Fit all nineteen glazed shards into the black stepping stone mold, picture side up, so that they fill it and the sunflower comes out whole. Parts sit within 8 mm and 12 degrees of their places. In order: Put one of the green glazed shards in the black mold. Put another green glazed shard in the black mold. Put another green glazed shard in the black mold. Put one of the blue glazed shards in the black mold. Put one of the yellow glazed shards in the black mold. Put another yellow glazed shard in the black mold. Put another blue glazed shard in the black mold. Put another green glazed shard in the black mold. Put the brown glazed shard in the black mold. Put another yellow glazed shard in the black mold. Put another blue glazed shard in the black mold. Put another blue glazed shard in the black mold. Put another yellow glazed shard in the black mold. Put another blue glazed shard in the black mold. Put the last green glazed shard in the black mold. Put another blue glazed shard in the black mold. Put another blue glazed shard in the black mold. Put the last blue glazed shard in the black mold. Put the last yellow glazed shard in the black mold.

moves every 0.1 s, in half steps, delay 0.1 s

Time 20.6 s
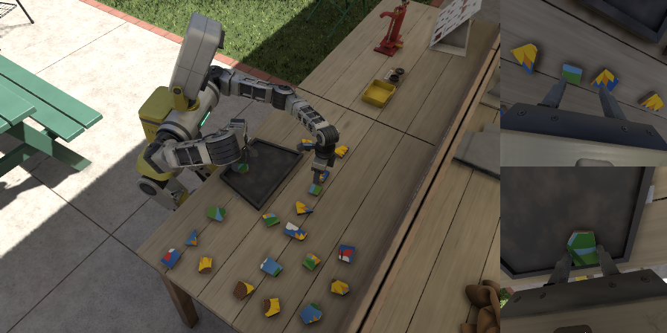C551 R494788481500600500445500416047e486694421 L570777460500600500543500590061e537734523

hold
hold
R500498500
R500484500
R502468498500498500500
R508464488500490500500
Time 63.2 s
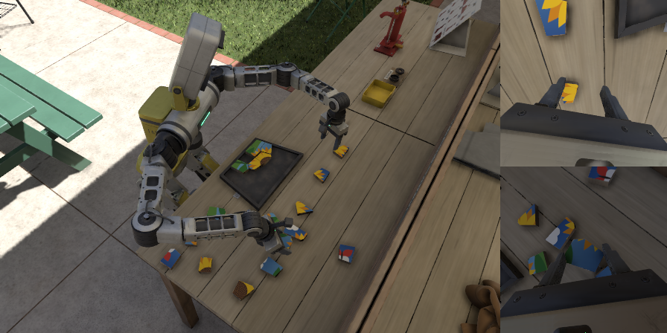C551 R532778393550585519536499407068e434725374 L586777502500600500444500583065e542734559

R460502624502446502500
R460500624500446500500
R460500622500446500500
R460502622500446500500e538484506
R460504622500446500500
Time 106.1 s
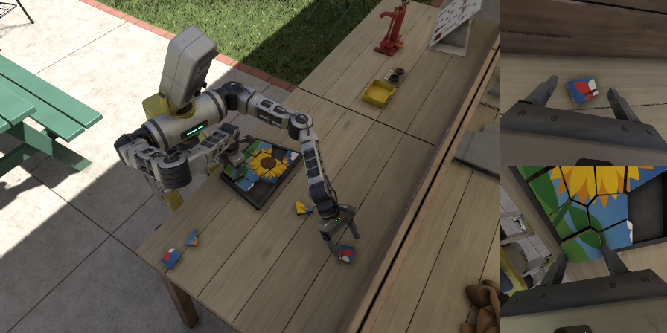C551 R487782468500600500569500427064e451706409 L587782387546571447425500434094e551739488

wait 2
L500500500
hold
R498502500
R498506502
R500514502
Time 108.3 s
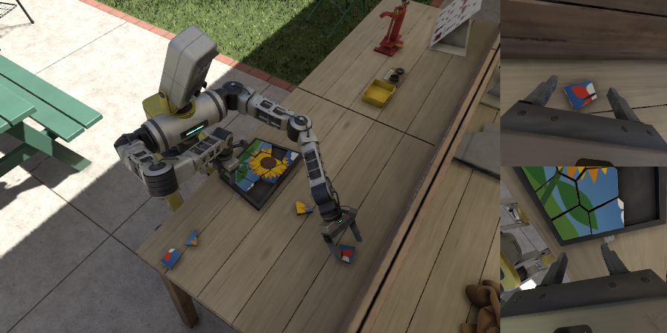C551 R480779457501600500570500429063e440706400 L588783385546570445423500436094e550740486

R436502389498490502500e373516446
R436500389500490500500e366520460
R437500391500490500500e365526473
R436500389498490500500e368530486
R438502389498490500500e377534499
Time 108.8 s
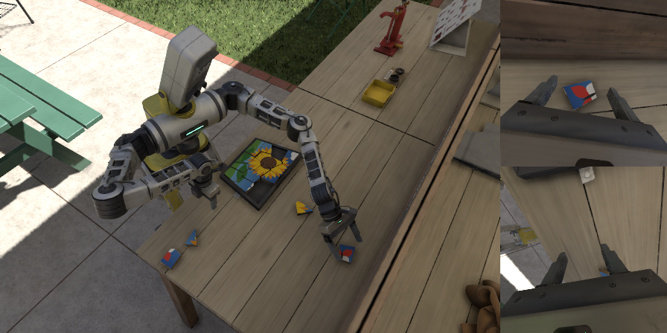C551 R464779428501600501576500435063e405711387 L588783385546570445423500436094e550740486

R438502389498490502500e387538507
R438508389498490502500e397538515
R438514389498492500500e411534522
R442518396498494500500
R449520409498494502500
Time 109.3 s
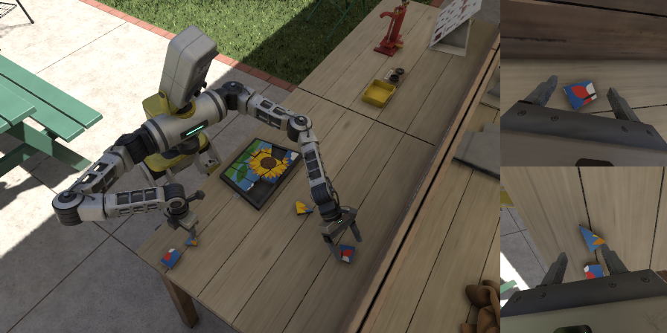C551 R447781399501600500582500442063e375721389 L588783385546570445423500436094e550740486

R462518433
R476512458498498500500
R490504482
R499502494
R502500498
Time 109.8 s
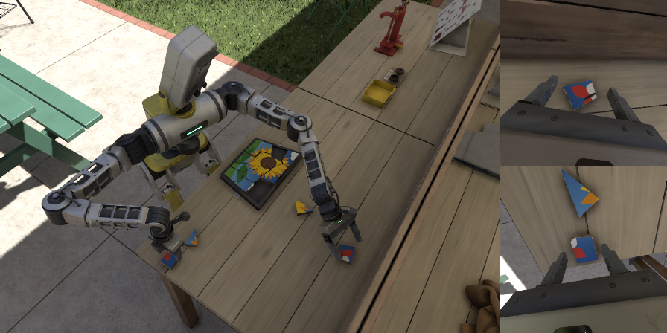C551 R438784384500600500583500445063e367726392 L588783385546570445423500436094e550740486

hold
L500502500500500500497
L500508500
L502516500
L502522500
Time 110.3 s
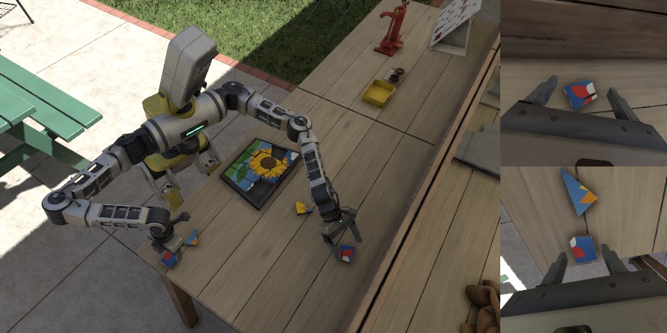C551 R438785383500600500583500445063e367726392 L588784385546570445423500436094e550740486

L500526500
L500528500
L500524500
L500516500
L498508500500500500476
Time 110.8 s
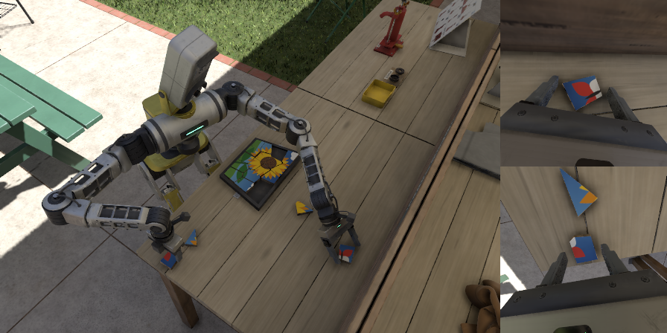C551 R438784383500600500583500445063e367726392 L588790385546570445423500436091e549743486

hold
hold
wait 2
L498500509
L493498522
L487498542
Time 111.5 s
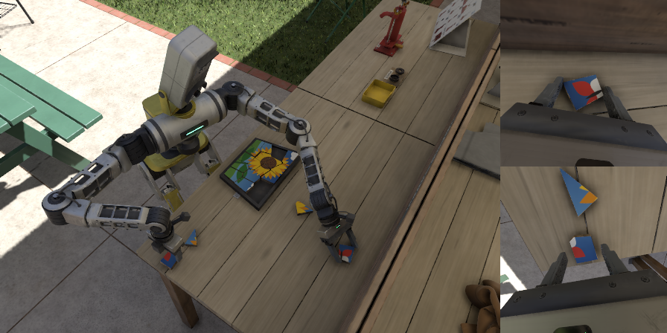C551 R438785383500600500583500445063e367726392 L588791386546570445423500436075e550744487

L480496556
L476498567
L475500571
L475500573
L475500573
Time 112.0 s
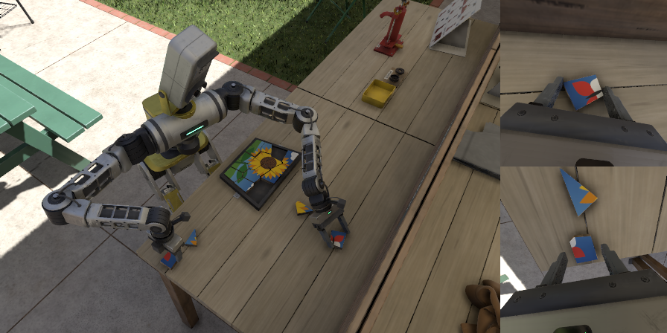C551 R438785383500600500583500445063e367726392 L582791401546570445423500436075e558743503

L475500571
L477500562
L484502547
L490504527500500500511
L497504513
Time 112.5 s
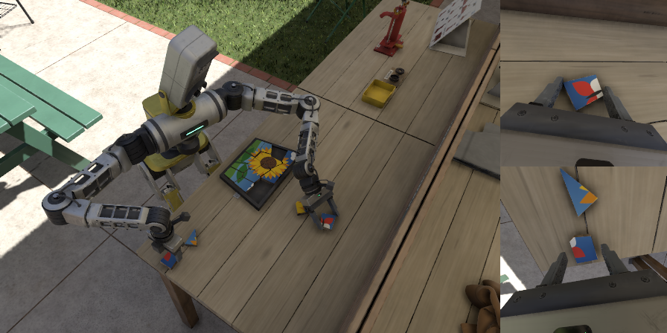C551 R438784383500600500583500445063e367726392 L576791418546570445423500436075e562743519

L499502504
hold
L500498498
L500482500
L500466500e502478500
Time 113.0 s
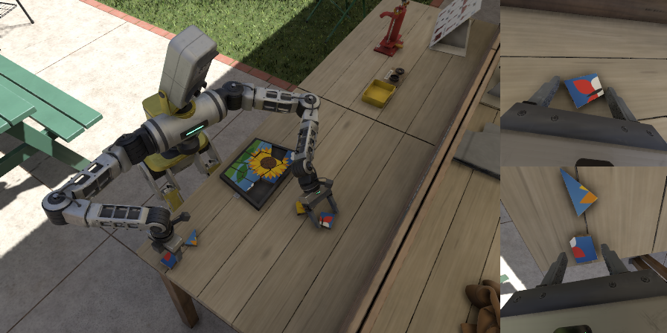C551 R438785383500600500583500445063e367726392 L576791419546570445423500436086e562743520

L500462500503492503500
L500468500506478507479
L500476498511460512500
L500484498514444517500
L498492498515432523500
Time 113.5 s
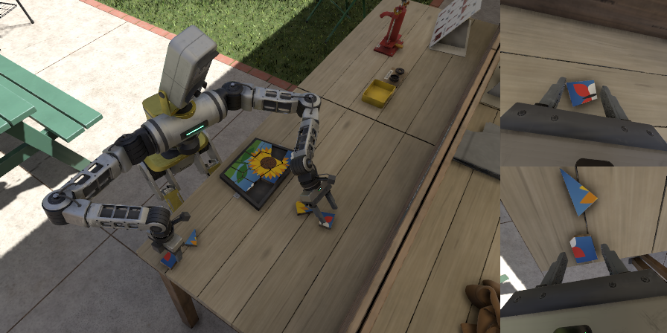C551 R438784383500600500583500445063e367726392 L576782419551576459439499421065e561738515

L496496499514426526500
L496500499510424526500
L496500499504424528500
L496502501501426531500
L498502500498426529500
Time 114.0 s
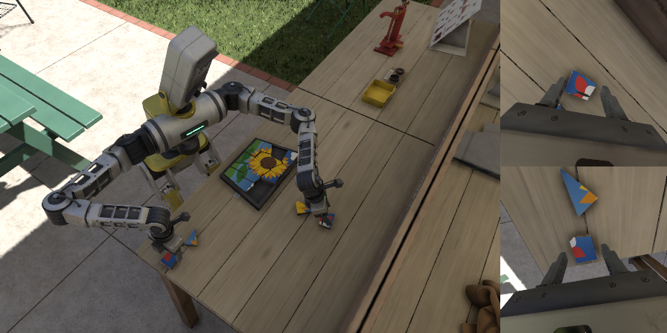C551 R438784383500600500583500445063e367726392 L575782419543590501503499400065e554736492

L498502500494426528500
L498502498490426527500
L498504500485426524500e488494482
L498508500482426522500
L500510500480430519500
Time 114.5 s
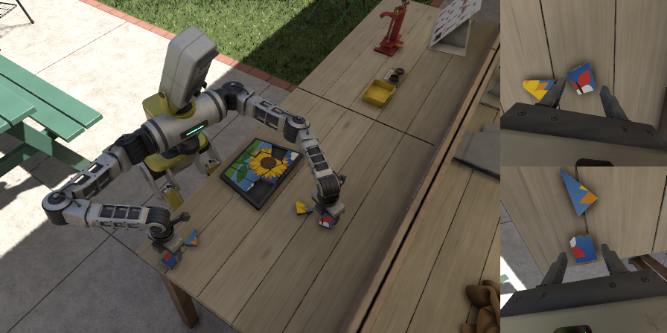C551 R438784383500600500583500445063e367726392 L574782419513598512566500425065e547736482

L500512498479436515500
L500508498484452510500
L498506500491472506500
L500504500496488501500
L500502500498496500500
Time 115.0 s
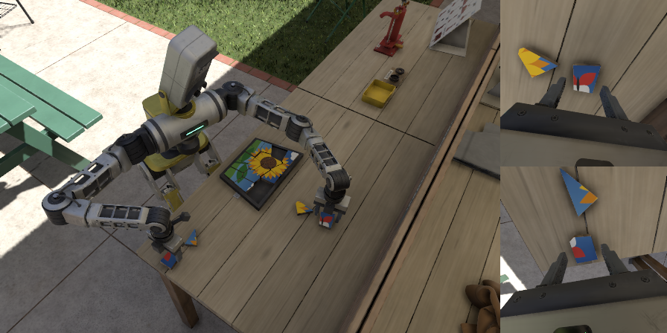C551 R438785383500600500583500445063e367726392 L573785419500600501592500460065e550739486

hold
hold
L502506498500500500497
L501514494
L501520494
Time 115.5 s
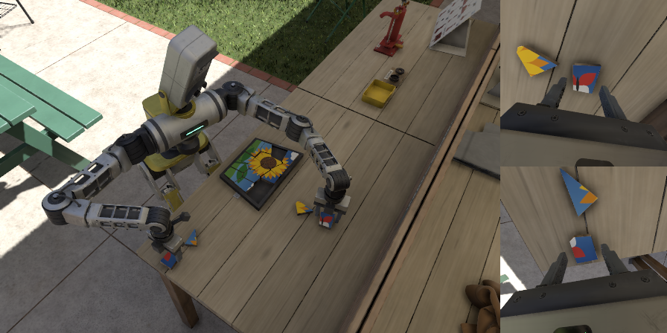C551 R438784383500600500583500445063e367726392 L574786418500600500592500461062e550740486

L500522498
L500520500
L500516500
L500510500
L500506500500500500477
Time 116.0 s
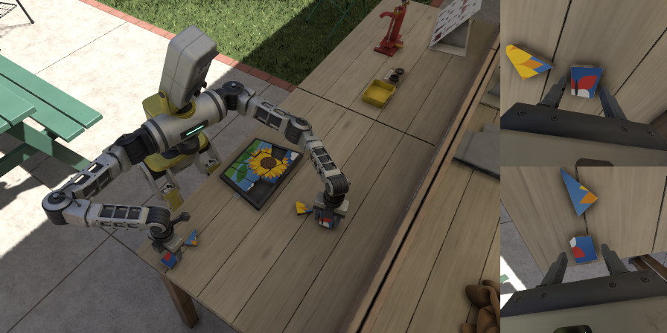C551 R438784383500600500583500445063e367726392 L574791418500600500592500461062e549742485

hold
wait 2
L500498500
L500482500
L498462500500502500500
L491454504500510500500
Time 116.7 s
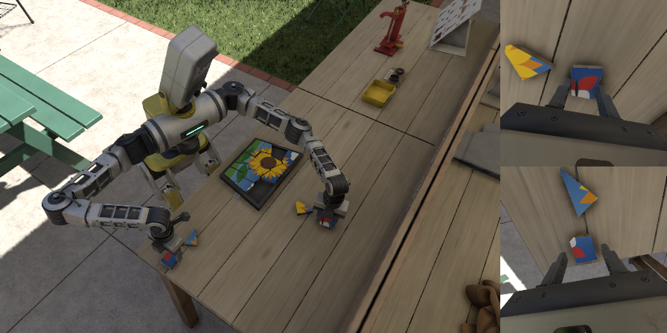C551 R439785383500600500583500445063e367726392 L574790418500600500592500461047e549742485

L479460509500524500500
L459468519500544500500
L441474530500564500500e526500543
L418484539500576500500e527504549
L404492546500582500500
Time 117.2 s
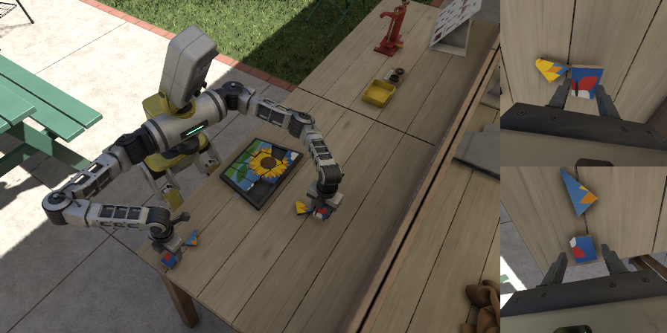C551 R438785383500600500583500445063e367726392 L565780422500600500576500435047e553740491

L394498550502584500500e520500545
L391500553502584502500e517490537
L389502553502584502500
L389502552500584502500e505494513
L392504551500584502500e504484509
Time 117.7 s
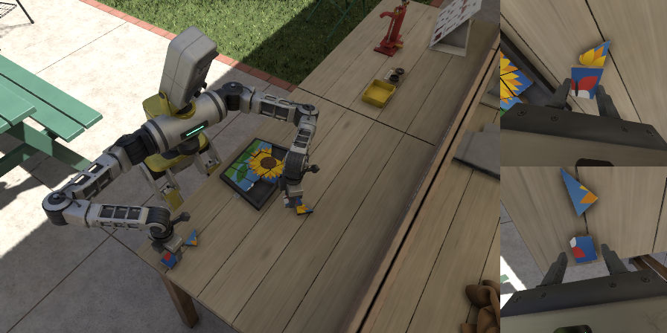C551 R438785383500600500583500445063e367727392 L538779435501600500509500400047e558740502

L396508550500584502500
L411512542500580502500
L429514532500572500500
L451512521500552500500
L470508513502532500500
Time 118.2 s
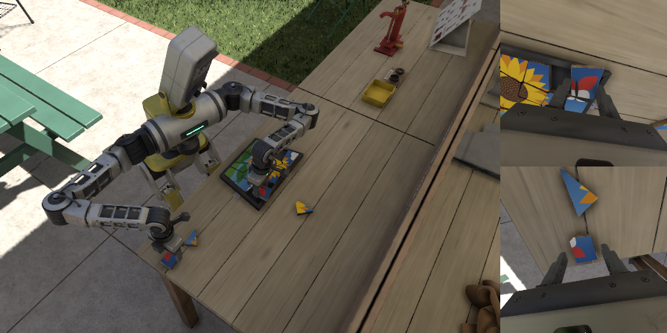C551 R438785383500600500583500445063e367726392 L512782447500600499436500424047e558740501

L487502505502514502500
L496500501500504502500
hold
L500500500
R500502500500500500497
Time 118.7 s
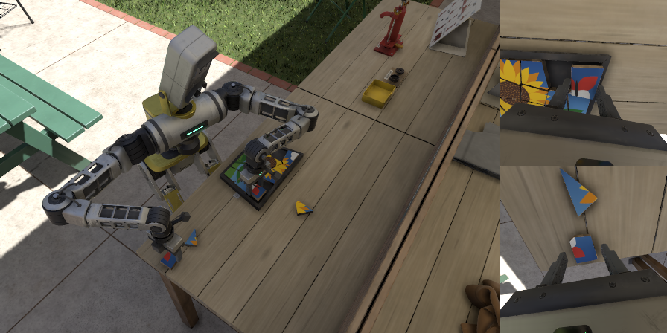C551 R438784383500600500583500445063e367726392 L509783448500600500428500430047e557740500

R500506500 L500502500
R498512502 L502506500
R498518502 L502516500
R498522500 L500522500
R500520500 L498520498
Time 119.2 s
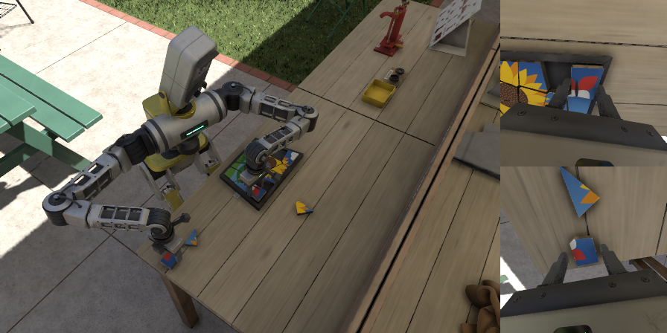C551 R438788384500600500583500445060e367727392 L509786448500600500429500430047e557742501

R500516500 L497514497
R500510500 L497508497
R500504500500498500477 L500504498500502500510
L500502500500502498505
hold
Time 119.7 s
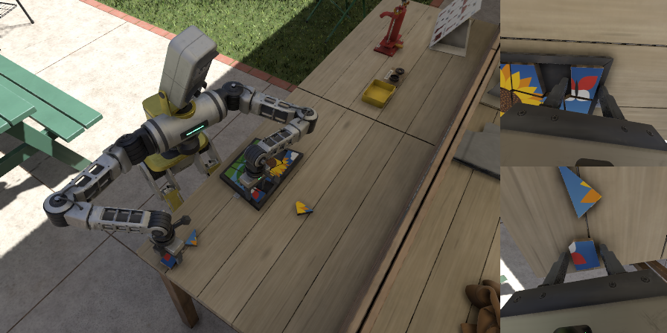C551 R438790384500600500584500446046e367728392 L509788447500600500428500431055e557743500

hold
L500496500
L500482500
L500468500500498500500
L504466499500488502500
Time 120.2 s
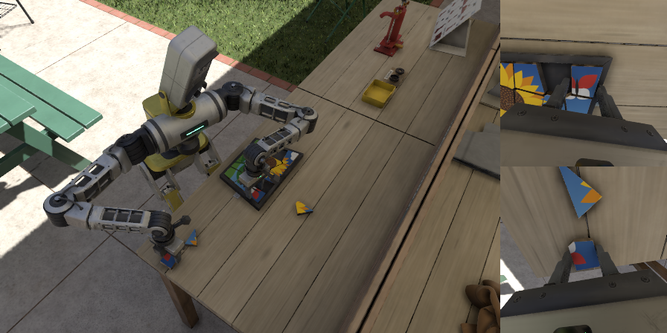C551 R438790384500600500584500446046e367728392 L509785448501600500428500431052e557742500

L508470498500474502531
L516478498500452500500
L524486497500434500500
L530492495500420500500e508488519
L536498494500414500500
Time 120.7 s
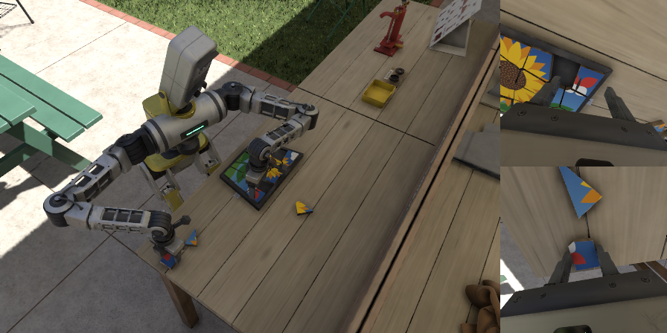C551 R438790384500600500584500446046e367728392 L513779447500600500461500408083e558739501

L539500493500412500500
R500498500 L540502495500412500500
R500482500 L539500493500412500500
R502464502 L541500493500412500500
R510458510500496500500 L541500493500412500500
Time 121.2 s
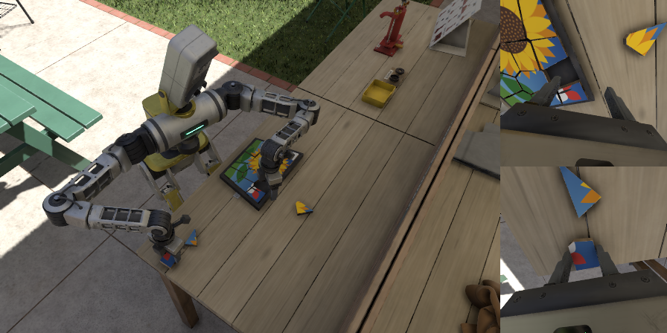C551 R438788384500600500584500446046e367727392 L523779445500600500541500409083e559738506

R525460521500490500500 L539500493500414500500e505490515
R546468543500480500500e544472484 L540500495500414500500e505492513
R565476561500470500500 L542498495500412500500e502500510
R580486574500460500500 L542500495500412500500e501498506
R587494579502452500500 L539502493500412500500
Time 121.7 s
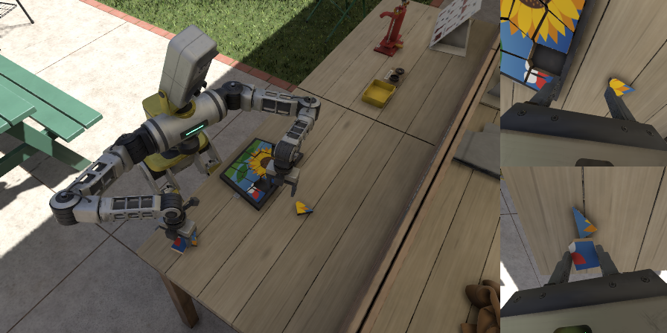C551 R450779394500600499592500461046e375721389 L534779444500600500594500467083e560737509

R588498583502446500500 L539500493500412500500
R591498584500446500500 L541498493500412500500
R591500584500446500500e623480501 L540500495500412500500
R590500582502446500500e621484512 L540502495500412500500
R588498583502446500500e619492520 L539500493500412500500
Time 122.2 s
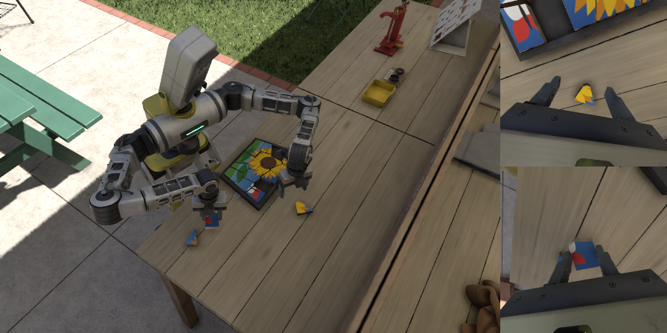C551 R473779417499600500600501510046e406715385 L545779442500600500589500546083e561737511

R588500583502446498500e618496531 L541498493500412500500
R590500582500446498500e613502538 L539496493500414500500
R590502582500446498500e609506547 L538494494500414500500
R590504582500446500500 L532494495500418500500
R588506583500448500500 L524494497500426498500
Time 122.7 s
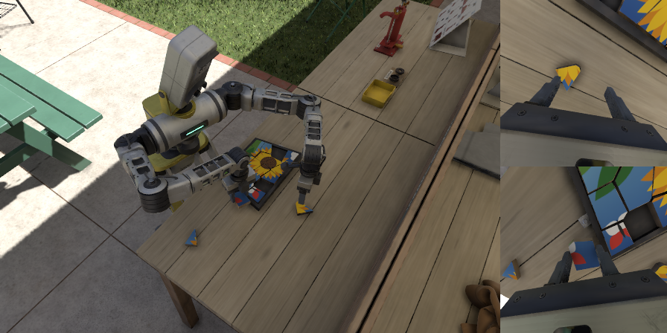C551 R497779439499600500582501557046e437715395 L556778441499600500528500596083e561737511

R583510576500456498500 L516494498500446498500
R572510566500466498500 L510494498500468500500
R554508547502478498500 L506496499500486500500
R533506528502486498500
R514504509
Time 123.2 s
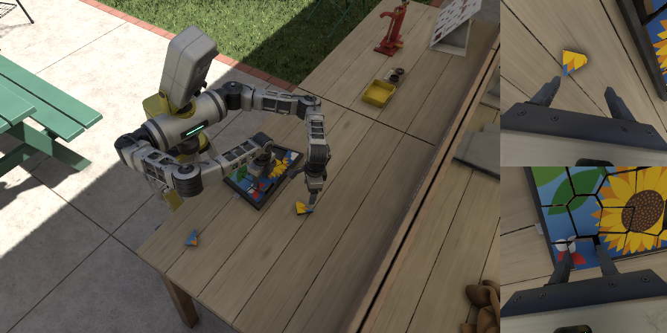C551 R516782457500600500559500581046e460720412 L559777440500600500493500600083e561736511

hold
hold
hold
R500502498498498500500
R498504498
R498514500
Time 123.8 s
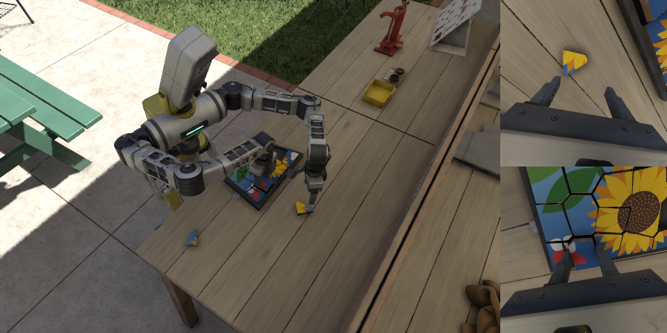C551 R516783457500600500558500582046e460720413 L559777440500600500493500600083e561736511

R500520500
R500516500
R500508500
hold
R500502500500500500510
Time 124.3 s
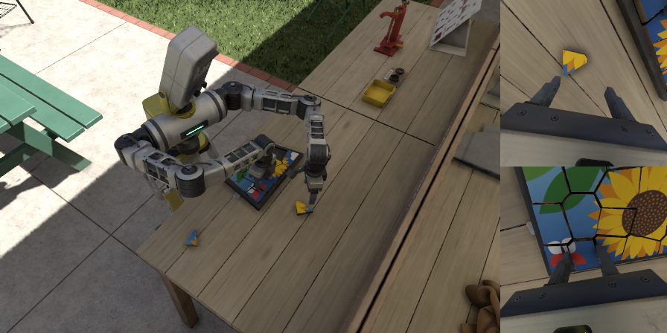C551 R516786457500600500558500582046e460722413 L559777440500600500493500600083e561736511

R500502500500500500505
hold
hold
R500496502
R500484502
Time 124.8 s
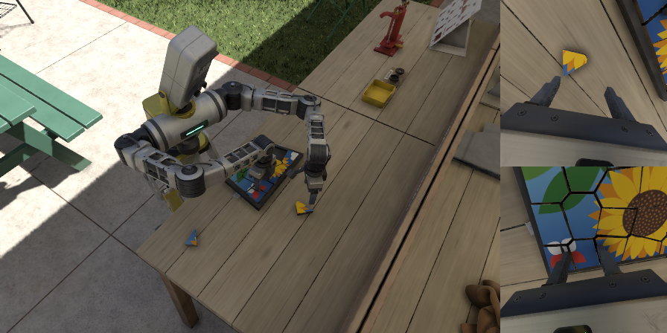C551 R516786457500600500558500582051e460722413 L559777440500600500493500600083e561736511

R498472498 L498500498
R487470489 L486500491
R471474480500500500515 L469500480e496494482
R442482462 L441502464e490492463
R418490446 L415502449
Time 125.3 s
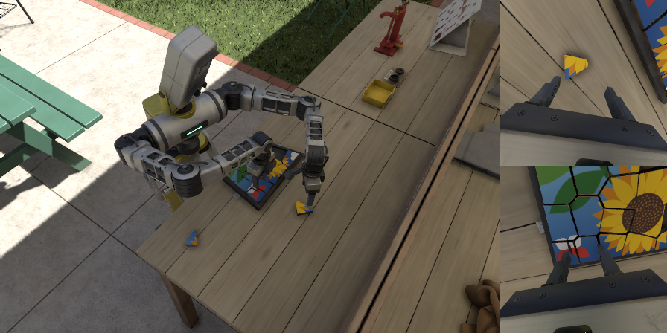C551 R513780455500600500558500582052e457719410 L556777438500600500493500600083e560736509

R401496434e408488426 L396502439
R392500428e394490429 L389504435
R387500425e381496434 L386504431
R387500425500500502500e373502444 L384504430
R387500425e365506456 L384502432
